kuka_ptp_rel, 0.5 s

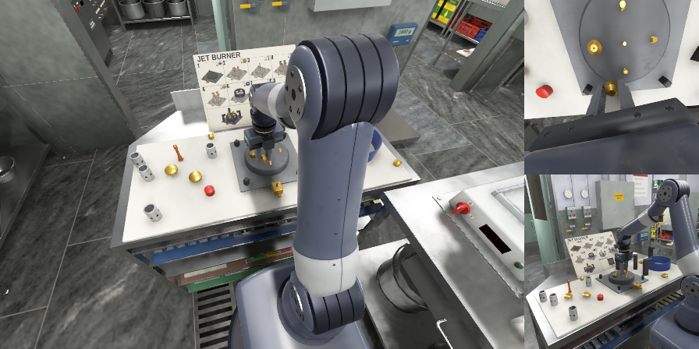R joints -1 29 90 1 62 -9, 492 13 108, 0 1 -100, 17 -99 -1, 24. Torso joints 479. Base. Head -14 52. Camera 14 135 647, 60 -15 -79, -24 -97 0

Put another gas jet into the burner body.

PTP_REL {A1 3.43, A2 3.48, A3 -1.26, A4 -0.26, A5 -1.87, A6 -5.84}
GRIP(0.1)
